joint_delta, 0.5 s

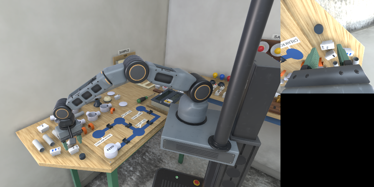R joints -31 62 60 -1 58 62, 575 302 68, 0 -1 -100, 52 86 0, 54. Torso joints 577. Base. Camera 100 751 626, 27 -84 -46, -95 -30 0

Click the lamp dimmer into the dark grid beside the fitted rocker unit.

R501506504501488498500 B500500500
